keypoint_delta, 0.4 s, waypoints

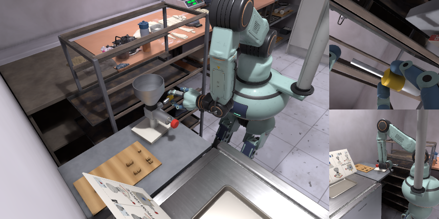R 0 633 830, -73 26 63, -65 0 -76, 57, tips 0 -69 147, 18 8 151, -18 9 151. Base. Camera 743, -4 65 76, 100 6 0

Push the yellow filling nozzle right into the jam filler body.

R496502498491498489510498511t500500500i493499498m507498498 B500500500
